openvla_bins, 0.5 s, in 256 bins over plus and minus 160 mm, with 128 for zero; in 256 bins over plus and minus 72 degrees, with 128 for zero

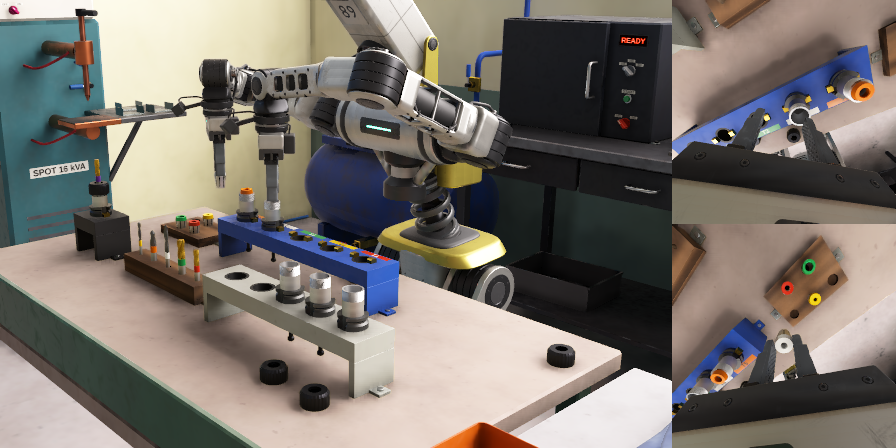R -257 -122 1822, 0 96 28, -21 -28 94, 24. L -125 -65 1627, 0 96 27, -4 -27 96, 53. Base. Camera 561, 0 -96 -28

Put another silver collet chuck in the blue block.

180 120 50 128 128 128 0 139 146 57 128 93 118 124 128 128 128
